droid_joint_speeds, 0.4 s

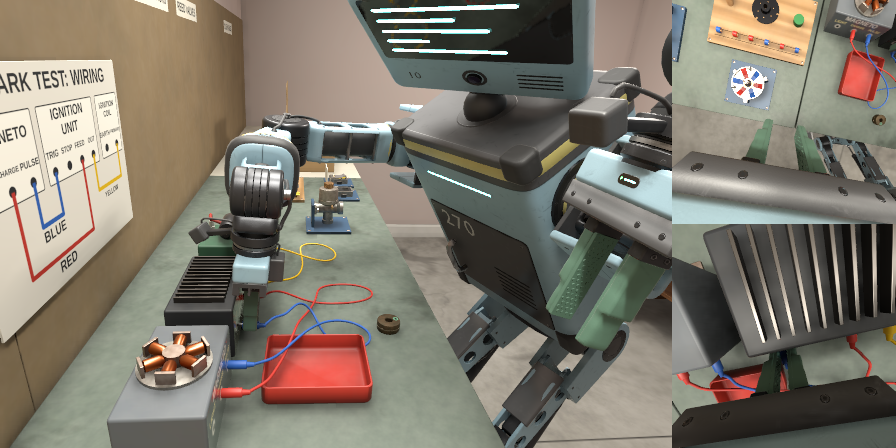R joints 127 7 -95 78 -89 86 -89, 555 9 50, 7 -3 -100, -35 -94 0, 11. L joints 157 85 -86 120 108 -104 20, 391 408 257, 28 -10 -96, -34 -94 0, 32. Torso joints 322. Base. Camera 691 591 436, -40 -85 -35, -91 42 4

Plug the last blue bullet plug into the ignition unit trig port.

[0.00, 0.00, 0.00, -0.03, 0.00, 0.00, -0.02, 1.00, 0.00, 0.00, 0.00, 0.00, 0.00, 0.00, 0.00, 0.71, 0.000, 0.000, 0.000, 0.000]
